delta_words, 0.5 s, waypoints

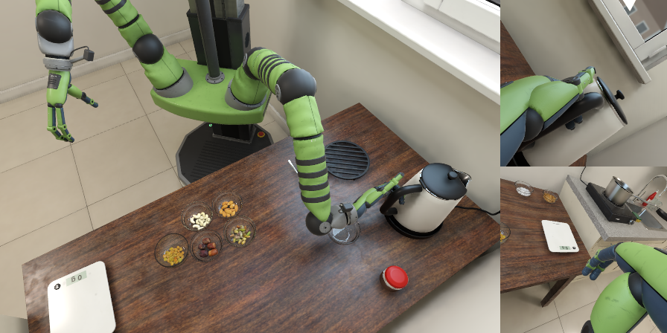R -524 610 594, 0 100 0, -27 0 -96, 118, tips 15 -28 141, 23 110 144, 6 110 144. L 413 758 352, 94 0 -35, -35 0 -94, 0, tips 71 -114 91, 22 -68 114, 4 -70 121. Camera 915, -3 83 56, 100 4 0

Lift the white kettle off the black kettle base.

R near 1 tipaway 0 L right 16 away 4 tipaway 0t493497498i500514488m500516486
